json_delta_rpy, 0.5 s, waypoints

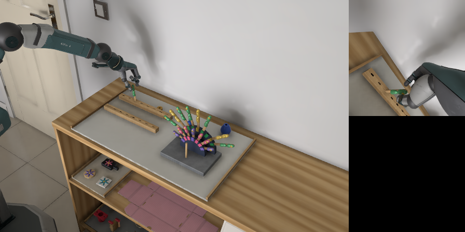R 356 669 112, 31 -1 -95, 2 100 0, 16, tips 15 25 125, 15 69 126, 6 43 74. Base. Camera 1332 -408 1075, -45 64 -62, 82 57 0

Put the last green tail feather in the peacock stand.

{"arm": {"position": {"x": 1.1, "y": 0.8, "z": 1.1}, "grip": 0.06, "thumb": {"thumb_x": 0.0, "thumb_y": 7.7, "thumb_z": 0.0}, "index": {"index_x": 0.5, "index_y": -8.2, "index_z": 0.1}, "middle": {"middle_x": -0.1, "middle_y": -0.1, "middle_z": 0.0}}}
